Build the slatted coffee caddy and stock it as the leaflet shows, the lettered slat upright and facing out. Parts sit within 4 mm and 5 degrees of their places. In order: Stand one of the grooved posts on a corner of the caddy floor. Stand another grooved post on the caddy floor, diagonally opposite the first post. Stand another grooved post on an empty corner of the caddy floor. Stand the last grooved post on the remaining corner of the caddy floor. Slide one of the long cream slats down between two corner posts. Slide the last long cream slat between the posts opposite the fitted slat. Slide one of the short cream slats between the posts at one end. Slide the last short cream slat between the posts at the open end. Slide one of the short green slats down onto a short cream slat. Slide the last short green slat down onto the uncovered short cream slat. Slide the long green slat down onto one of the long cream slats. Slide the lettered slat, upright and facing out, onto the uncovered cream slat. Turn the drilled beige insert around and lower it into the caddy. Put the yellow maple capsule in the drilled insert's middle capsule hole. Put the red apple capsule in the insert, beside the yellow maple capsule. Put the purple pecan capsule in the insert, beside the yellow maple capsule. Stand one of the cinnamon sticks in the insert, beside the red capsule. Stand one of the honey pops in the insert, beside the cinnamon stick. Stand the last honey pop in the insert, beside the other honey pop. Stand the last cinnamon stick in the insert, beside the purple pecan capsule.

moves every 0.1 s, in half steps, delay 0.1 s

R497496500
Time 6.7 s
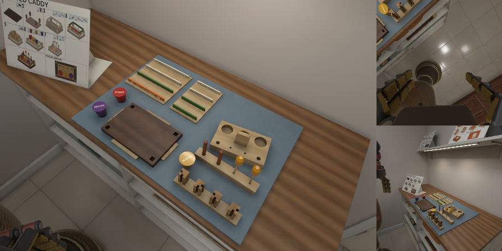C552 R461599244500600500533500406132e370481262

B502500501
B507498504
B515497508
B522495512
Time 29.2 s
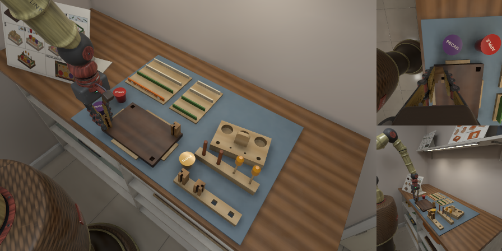C552 R434660371500600500559500581023e413498325

hold
R499498499
hold
hold
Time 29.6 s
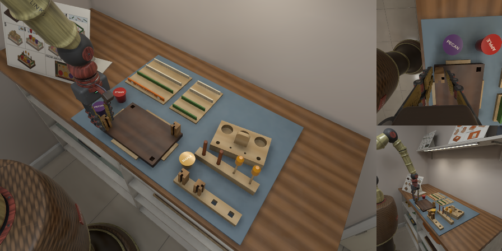C552 R434660370500600500559500581035e413498325

R500492497
R500482497
R499466496
R499448496
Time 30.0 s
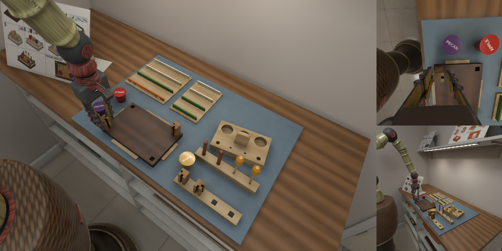C552 R434658370500600500559500581035e413497324

R500446497
R500462497
R509482492
R524492482
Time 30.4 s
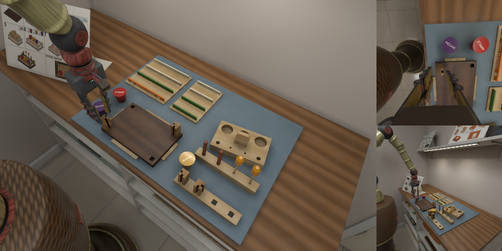C552 R434649370500600500559500581035e410492318

R549496465
R571498445
R591498430
R601496424
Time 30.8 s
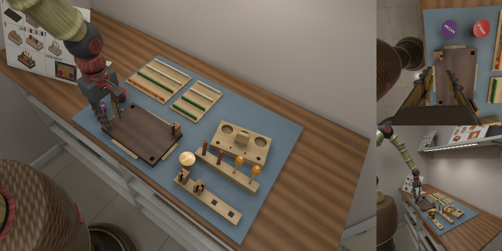C552 R447649362499600500559500581035e414492314

R605496423
R607498421
R608498420
R608498420
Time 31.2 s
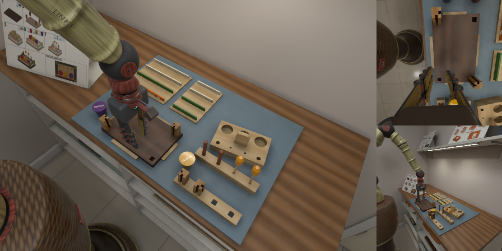C552 R469649345498600501559500581035e424492308

R607496421497500497503
R604496421
R594498428
R579498441
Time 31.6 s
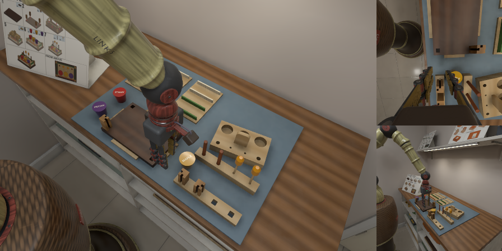C552 R492649329499600501559500581035e435495301

R555496459
R530496476497500497500
R512498489
R502498496
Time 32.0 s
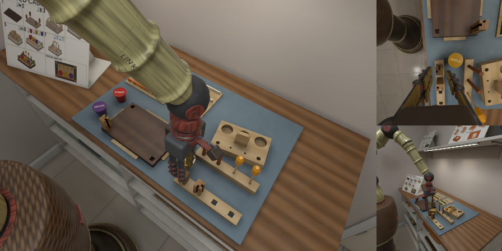C552 R503649322499600500559500581038e442497298

hold
hold
hold
hold
hold
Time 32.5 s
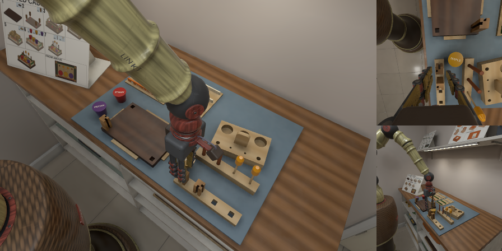C552 R503649321500600500559500581038e442497298

R497498500
hold
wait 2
R497506500
R497518500
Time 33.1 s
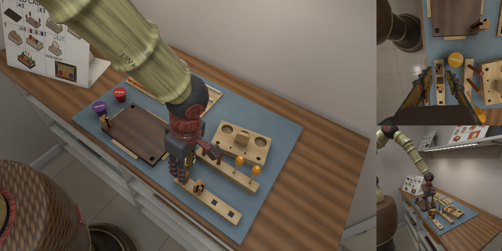C552 R502649322500600500559500581038e442497298

R497536500500502500500
R500544500
R499538499
R497526497501500499474
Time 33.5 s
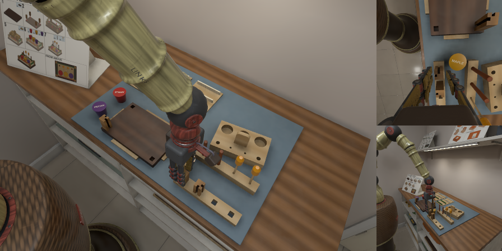C552 R502658322499600500559501580038e446501300

R497510497
hold
hold
R499498499
